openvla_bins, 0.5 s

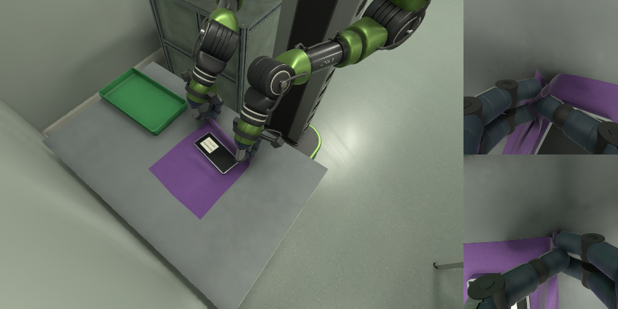R -79 -110 739, 0 48 88, 70 -62 34, 0, tips 0 14 137, 12 21 145, -12 22 145. L 42 -1 678, 0 49 87, -54 73 -41, 0, tips 0 3 141, 12 -8 145, -12 -9 144. Base. Camera 619, 0 -49 -87

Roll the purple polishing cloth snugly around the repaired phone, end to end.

137 123 138 129 130 127 76 128 98 134 128 135 130 128 136 131 138 122 139 131 128 128 148 128 164 133 128 97 131 128 98 132 128 128 128
